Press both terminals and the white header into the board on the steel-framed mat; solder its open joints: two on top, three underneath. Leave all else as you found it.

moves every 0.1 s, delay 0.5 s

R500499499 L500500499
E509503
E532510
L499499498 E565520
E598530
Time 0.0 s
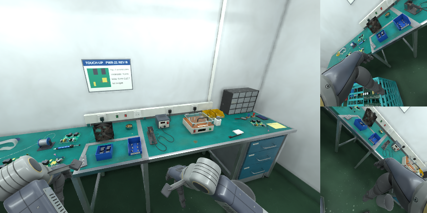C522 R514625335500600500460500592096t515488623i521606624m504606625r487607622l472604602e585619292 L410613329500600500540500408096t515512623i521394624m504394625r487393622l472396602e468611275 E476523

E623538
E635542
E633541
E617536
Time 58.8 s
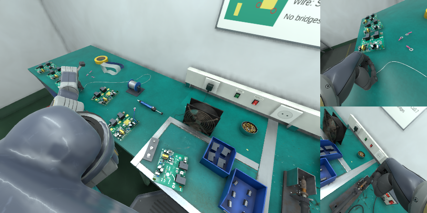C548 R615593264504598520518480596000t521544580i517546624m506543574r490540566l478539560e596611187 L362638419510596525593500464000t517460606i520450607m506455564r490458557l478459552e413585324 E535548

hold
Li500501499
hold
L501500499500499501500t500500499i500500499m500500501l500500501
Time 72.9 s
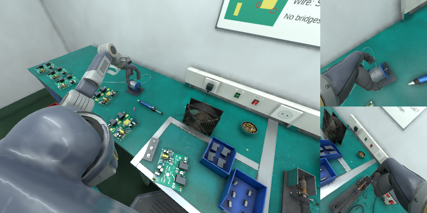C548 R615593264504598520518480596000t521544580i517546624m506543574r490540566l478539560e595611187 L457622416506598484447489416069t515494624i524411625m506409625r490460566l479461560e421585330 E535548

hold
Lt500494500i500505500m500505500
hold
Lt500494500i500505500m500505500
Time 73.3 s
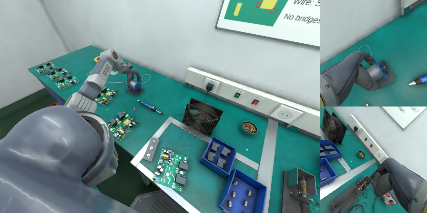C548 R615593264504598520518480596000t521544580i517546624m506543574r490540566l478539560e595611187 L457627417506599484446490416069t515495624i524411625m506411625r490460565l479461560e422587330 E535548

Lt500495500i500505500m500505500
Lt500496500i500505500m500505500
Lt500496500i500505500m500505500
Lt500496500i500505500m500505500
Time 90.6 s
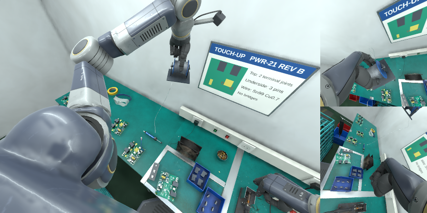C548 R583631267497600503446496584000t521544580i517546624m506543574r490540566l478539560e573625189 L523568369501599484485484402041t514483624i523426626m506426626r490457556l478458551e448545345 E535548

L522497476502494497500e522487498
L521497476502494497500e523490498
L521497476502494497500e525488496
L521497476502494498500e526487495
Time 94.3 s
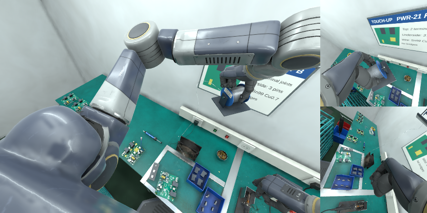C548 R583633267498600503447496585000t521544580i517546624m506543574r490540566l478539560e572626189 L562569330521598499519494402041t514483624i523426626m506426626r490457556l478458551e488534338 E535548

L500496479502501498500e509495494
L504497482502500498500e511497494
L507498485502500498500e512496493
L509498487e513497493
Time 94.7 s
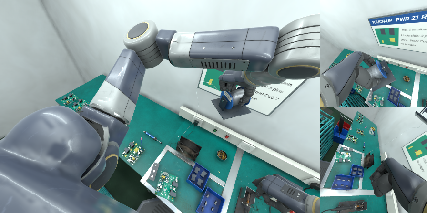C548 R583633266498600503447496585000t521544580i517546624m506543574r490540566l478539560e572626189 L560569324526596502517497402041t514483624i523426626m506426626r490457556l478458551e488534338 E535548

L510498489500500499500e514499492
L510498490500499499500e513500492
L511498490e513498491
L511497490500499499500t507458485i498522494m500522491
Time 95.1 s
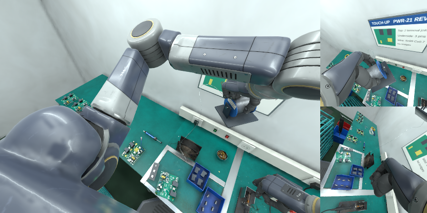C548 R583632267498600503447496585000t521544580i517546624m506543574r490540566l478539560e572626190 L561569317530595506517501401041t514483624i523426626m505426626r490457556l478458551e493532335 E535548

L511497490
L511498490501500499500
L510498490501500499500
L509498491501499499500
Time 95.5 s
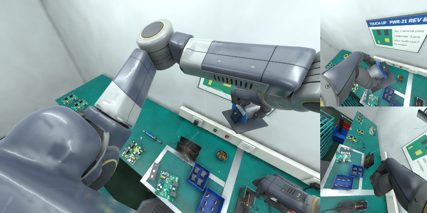C548 R583632267498600503447496585000t521544580i517546624m506543574r490540566l478539560e572626189 L567569312531595506517501402041t514483624i523426626m505426626r490457556l478458551e499531331 E535548

L507498492500499499500
L503497495
L499496498500500499500
hold
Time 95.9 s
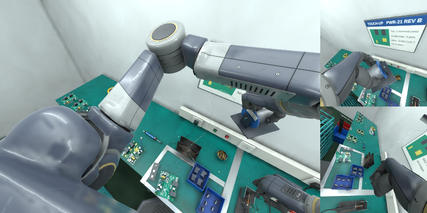C548 R583633267498600503447496585000t521544580i517546624m506543574r490540566l478539560e572626190 L573570308531595507518502402041t515483624i523426626m506427625r490457556l478458551e505532327 E535548

hold
hold
hold
Lt504458484
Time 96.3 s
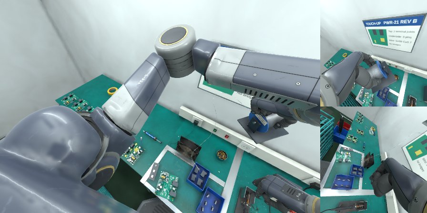C548 R583633267498600503447496585000t521544580i517546624m506543574r490540566l478539560e572626190 L576570306532594508519501402041t515483624i523426626m506427625r490457556l478458551e507533325 E535548

L497496500
hold
hold
L497497499
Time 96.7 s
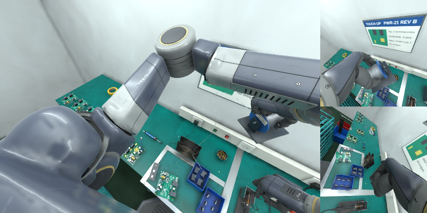C548 R583633267498600503447496585000t521544580i517546624m506543574r490540566l478539560e572626190 L576570306532594508519501402041t515483624i523426626m506427625r490457556l478458551e508533325 E535548

hold
hold
hold
hold
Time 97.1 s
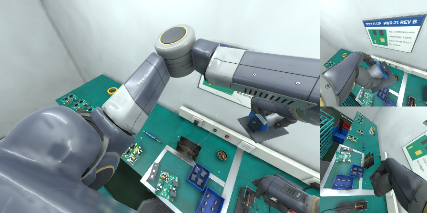C548 R583633267498600503447496585000t521544580i517546624m506543574r490540566l478539560e572626190 L576570306532594508519501402041t515483624i523426626m506426625r490457556l478458551e507533325 E535548

hold
hold
hold
hold
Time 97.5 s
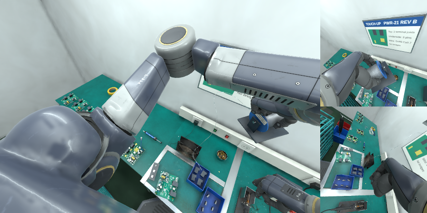C548 R583633267498600503447496585000t521544580i517546624m506543574r490540566l478539560e572626190 L576570306532594508519501402041t515483624i523426626m506426625r490457556l478458551e507533325 E535548

hold
hold
hold
hold
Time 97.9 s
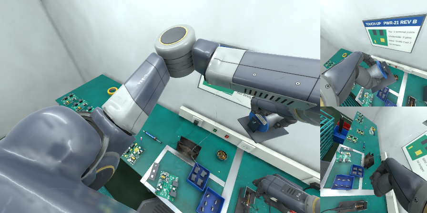C548 R583633267498600503447496585000t521544580i517546624m506543574r490540566l478539560e572626190 L576570306532594508519501402041t515483624i523426626m506426625r490457556l478458551e507533325 E535548

hold
hold
L496497494501501500500
L494497490501502499500e501496497
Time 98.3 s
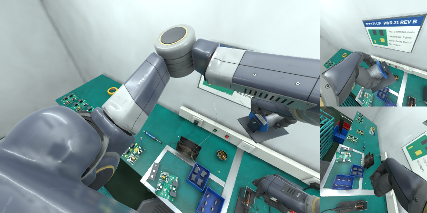C548 R583633267498600503447496585000t521544580i517546624m506543574r490540566l478539560e572626190 L576570306532594508519501402041t515483624i523426626m506426625r490457556l478458551e507533325 E535548

L494498487501502499500e500494497
L494498487501502499500e501495497
L494498488501502500500e501496497
L495497492501502500500e501498498
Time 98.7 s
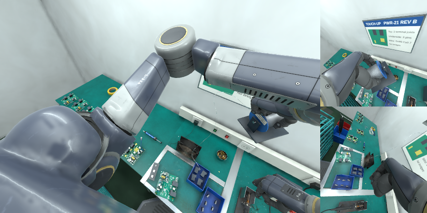C548 R583633267498600503447496585000t521544580i517546624m506543574r490540566l478539560e572626190 L576570306532594508519502402041t515483624i523426626m506426625r490457556l478458551e508533325 E535548

Le500499499
hold
L497497499
hold
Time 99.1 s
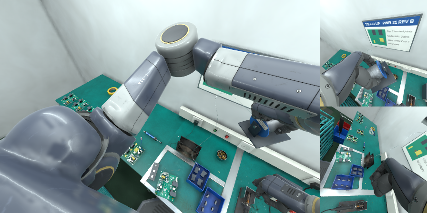C548 R583633267498600503447496585000t521544580i517546624m506543574r490540566l478539560e572626190 L575571301534594508516503401041t515483624i523426626m506426625r490457556l478458551e508531324 E535548

hold
L497502497
L496509496500501499500
L496512496
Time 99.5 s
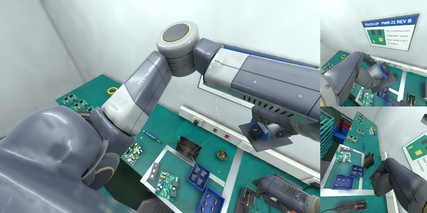C548 R583632267498600503447496585000t521544580i517546624m506543574r490540566l478539560e572626190 L574571299533594508514504401041t514483624i523426626m506426625r490457556l478458551e508531323 E535548

L496512497e501505502
L496513497e501505502
L496513497e502506501
L498512499500499500500e500500500
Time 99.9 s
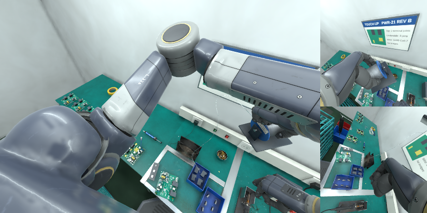C548 R583632267498600503447496585000t521544580i517546624m506543574r490540566l478539560e572626190 L574571299534594508514504401041t514483624i523426626m506426625r490457556l478458551e509531323 E535548

L499512502500498499500e499494498
L500512504500497499500e500497499
L500511505500497500500e502504500
L500511505500497500500e503507500
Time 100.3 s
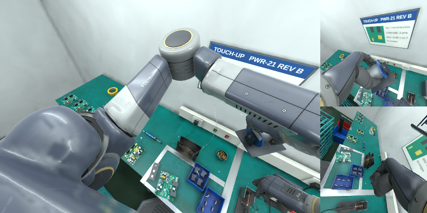C548 R583633267498600503447496585000t521544580i517546624m506543574r490540566l478539560e572626190 L573580298534594508513504401041t514483624i523426626m506426625r490457556l478458551e510535324 E535548

L500511505500496500500e503507500
L500510505500496500500e503507500
L499508504e502505500
L498503501500499500500e501502500
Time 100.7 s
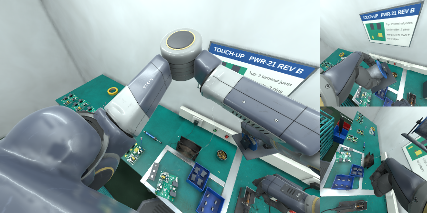C548 R583633267498600503447496585000t521544580i517546624m506543574r490540566l478539560e572626190 L574586299534593509517504401041t514483624i523426626m506426625r490457556l478458551e510535324 E535548

hold
L497496499
L497496499500500499500
hold
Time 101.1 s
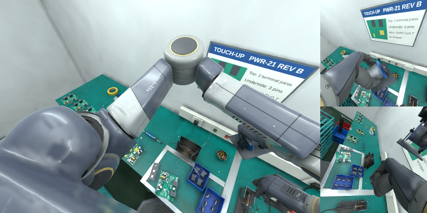C548 R583633267498600503447496585000t521544580i517546624m506543574r490540566l478539560e572626190 L575592301534594511521504402041t514483624i523426626m506426625r490457556l478458551e511538324 E535548

hold
L494501506500498500500
L490505512499495501500
L487508516499494501500
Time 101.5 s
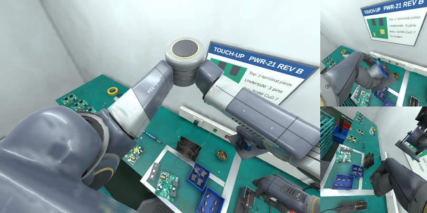C548 R583633267498600503447496585000t521544580i517546624m506543574r490540566l478539560e572626190 L575594302533594511522504403041t514483624i523426626m506426625r490457556l478458551e512539324 E535548

L486508518499494501500
L486508518499494501500e490502509
L486508517499494500500e490495506
L487508516499494500500e490492505
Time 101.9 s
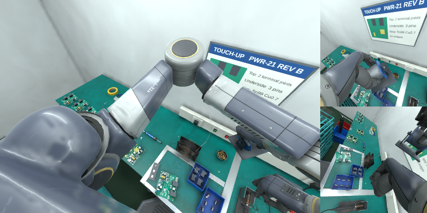C548 R583633267498600503447496585000t521544580i517546624m506543574r490540566l478539560e572626190 L574595304533594512525503403041t514483624i523426625m506426625r490457556l478458551e510540326 E535548

L487508516499494501500e491495505
L487509516499494501500e491501507
L487509517499494501500e491505508
L487510516499494500500e491507508
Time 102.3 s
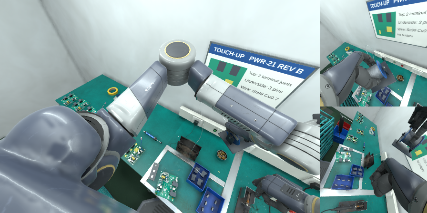C548 R583633267498600503447496585000t521544580i517546624m506543574r490540566l478539560e572626189 L570600311530594513533502406041t514483624i523426626m506426625r490457556l478458551e506541329 E535548

L486510516499495500500e490506508
L486511515499495501500e491506507
L487511514499495500500e490505507
L487512514499495500500e490506507
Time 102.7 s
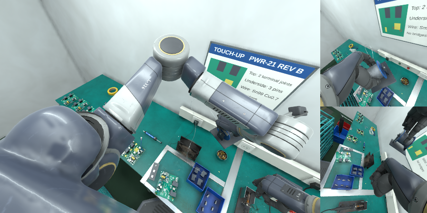C548 R583633267498600503447496585000t521544580i517546624m506543574r490540566l478539560e572626190 L565605319528595514542501409041t514483624i523426625m506426625r490457556l478458551e502541333 E535548

L487511514499495500500e490507507
L487511514499495500500e491507506
L487512514499495500500e492506505
L487512514499495501500
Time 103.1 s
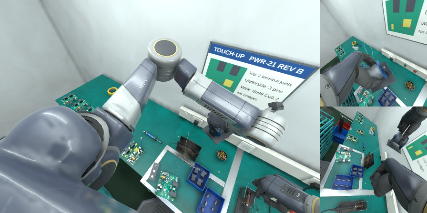C548 R583633267498600503447496585000t521544580i517546624m506543574r490540566l478539560e572626189 L560611326526595515549500413041t514483624i523426626m506426625r490457556l478458551e498544336 E535548

L487511514499495501500
L487512514499495500500
L487512514499495500500
L487511513499495500500
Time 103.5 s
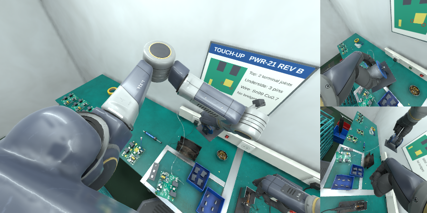C548 R583632267498600503447496585000t521544580i517546624m506543574r490540566l478539560e572626189 L555618333525596515555499417041t514483624i523426626m506426625r490457556l478458551e494547339 E535548

L487511514499495500500
L487512514499495500500
L487512514499495501500
L488511513499495501500
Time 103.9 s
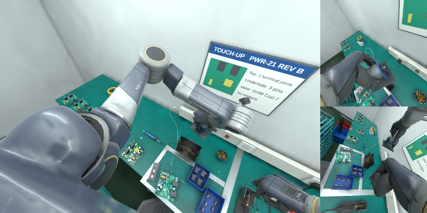C548 R583632267498600503447496585000t521544580i517546624m506543574r490540566l478539560e572626189 L551624339523596515561498421041t514483624i523426626m506426625r490457556l478458551e491550341 E535548

L488511513499495500500
L489510511500496500500
L491507509500497500500
L495501504500498500500
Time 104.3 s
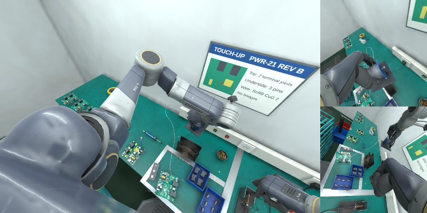C548 R583632266498600503447496585000t521544580i517546624m506543574r490540566l478539560e572626189 L546631346521597515568497426041t514483624i523426626m506426625r490457556l478458551e486555343 E535548

hold
L499496498
hold
hold
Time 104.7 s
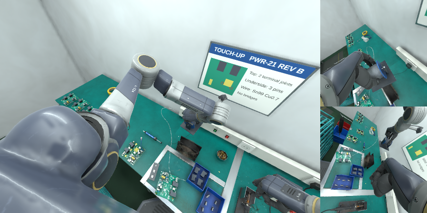C548 R583632266498600503447496585000t521544580i517546624m506543574r490540566l478539560e572626189 L541638352519597515572497431041t514483624i523426626m506426625r490457556l478458551e483558344 E535548

hold
L499497498t505458485i499521494m499522491
hold
hold
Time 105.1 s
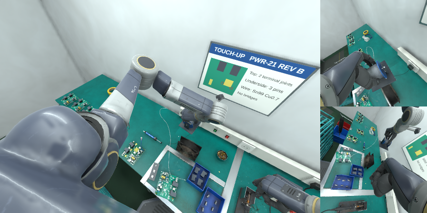C548 R583632266498600503447496585000t521544580i517546624m506543574r490540566l478539560e572626189 L541638353519597516573497432041t514483624i523426626m506426625r490457556l478458551e483559344 E535548

hold
R503494504500502500500 L497492506499499500500
R507486510501504501500 L494489514498498500500
R512478517502506501500 L493487519497497500500
R516473523503508501500 L492488520497496500500
R518469527503509501500 L491488520498496500500
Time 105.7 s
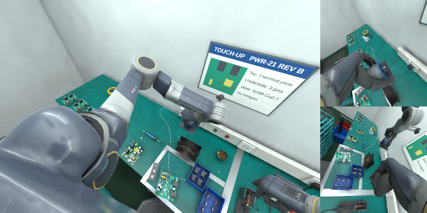C548 R583632266498600503447496585000t521544580i517546624m506543574r490540566l478539560e572626189 L541638353519597516573497432041t514483624i524426625m506426625r490457556l478458551e483559344 E535548

R519467527504510501500 L490489520498497500500
R519467526504510501500 L490491520498497500500e493493501
R518470524503509501500 L489492520498497500500e495495501
R515474520503508501500 L489494520498497500500e494498501
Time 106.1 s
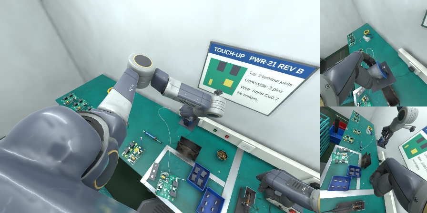C548 R588625273497600505453494588000t521544580i517546624m506543574r490540566l478539560e584621192 L539635360518598513576495435041t514483624i524426625m506426625r490457556l478458551e478557345 E535548

R512479517503507500500 L488496520498497500500e494500501
R508484512502505500500 L488496520498498500500e494500501
R505488507501503500500 L488495520499497500500e495501501
R502494502e503495503 L488496520499497500500e497502501
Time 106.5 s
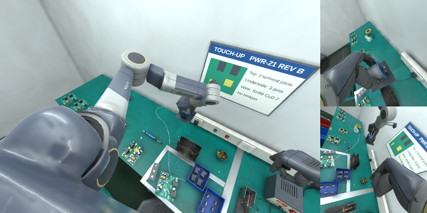C548 R596613283496599509465490593000t521544580i517546624m506543574r490540566l478539560e596614198 L536632368517598511578493438041t514483624i524426625m506426625r490457556l478458551e475555346 E535548

Re502498501 L489497519498497500500e498502500
L491496516e499501500
L493496512499498500500e501501500
L495496506e502501500
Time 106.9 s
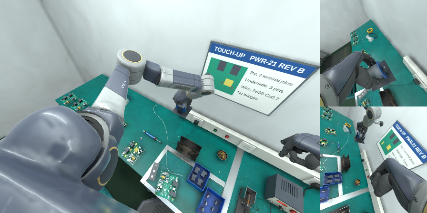C548 R602603292496599513475487596000t521544580i517546624m506543574r490540566l478539560e604606204 L531632379517598508581491442041t514483624i524426625m506426625r490457556l478458551e471555346 E535548

L497496501e502500500
Le502501500
R499499498
hold
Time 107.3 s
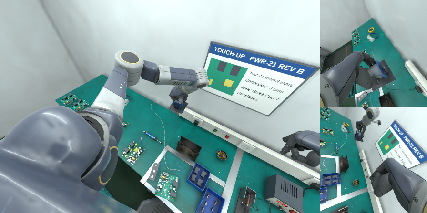C548 R602602293496599513475487596000t521544580i517546624m506543574r490540566l478539560e605606204 L527632386516598506583490446041t514483624i524426625m506426625r490457556l478458551e470556346 E535548

hold
hold
R500499498
hold
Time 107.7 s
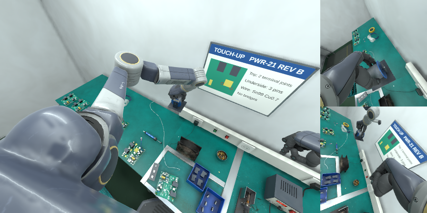C548 R602603293496599513475487596000t521544580i517546624m506543574r490540566l478539560e604606204 L526633388516599506584490447041t515483624i524426625m506426625r490457556l478458551e470557346 E535548

hold
Lt506458484
hold
R499500498e502501501 L499497498e502499500
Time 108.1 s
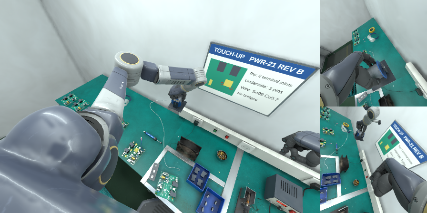C548 R602603293496599513475487596000t521544580i517546624m506543574r490540566l478539560e604606204 L526633388516599506584490447041t515483624i524426625m506426625r490457556l478458551e470557346 E535548

R499503498e502504501 L499499498e502502500
R499507499e501507502 L499503498e502507500
R499510499e501511502 L499507499e501511500
R499514498e501515501 L499511499e501514500
R499517498e501518501 L499514498e501518500
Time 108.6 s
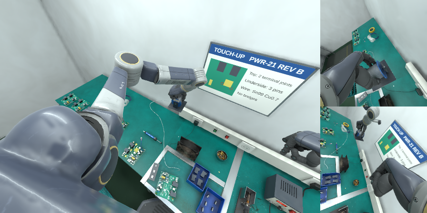C548 R603603293496599513475487596000t521544580i517546624m506543574r490540566l478539560e604606204 L526633388516599506584490447041t516483624i524426625m506427625r490457556l478458551e470557346 E535548

R499520498e500520501 L499517498e502520500
R499524498e498523500 L499521498e502522500
R499524498e498523500 L499521498e502522500
R499522499e499521501 L499519498e502522500
